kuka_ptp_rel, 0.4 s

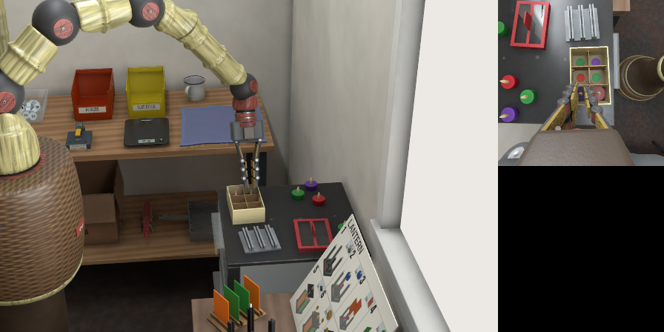R joints -37 47 31 61 -27 52 130, 618 321 74, 11 -37 -92, -96 -28 0, 13. Torso joints 414. Camera 864 -1671 1255, -11 86 -49, 99 12 0

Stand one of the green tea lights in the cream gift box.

PTP_REL {A1 2.34, A2 -1.35, A3 0.03, A4 0.99, A5 -3.90, A6 -4.30, A7 -10.83}
